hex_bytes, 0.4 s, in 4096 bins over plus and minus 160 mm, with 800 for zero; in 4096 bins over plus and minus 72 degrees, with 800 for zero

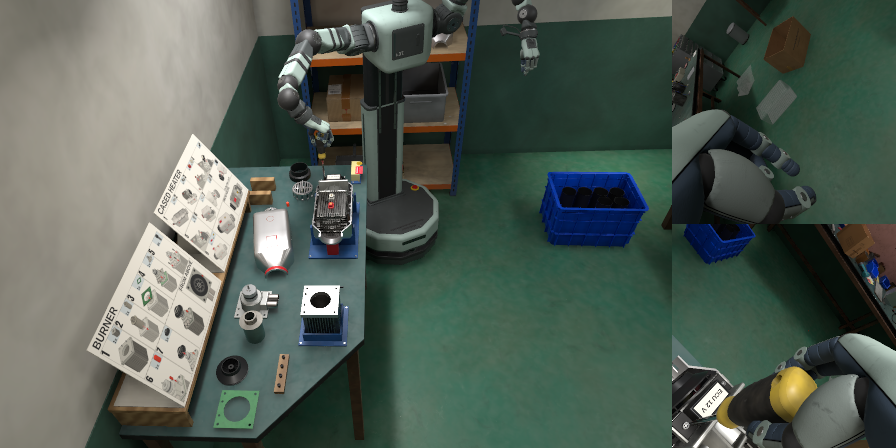R -119 950 1432, -5 100 0, 100 5 -5, 24, tips 12 18 104, 20 57 105, 5 54 104, -8 36 47. L 660 910 1781, 1 100 1, -8 -1 100, 5, tips 13 -26 104, 13 -52 106, 5 -36 63, -9 -34 56. Base. Camera 2060, -5 68 73, 100 7 0

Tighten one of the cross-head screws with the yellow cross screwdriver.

7F77DC7DB7F8830B5DE2C80080080080080080080080080080080080080A7F67FE800800800EF0800800800800800800800800800800800800800800800
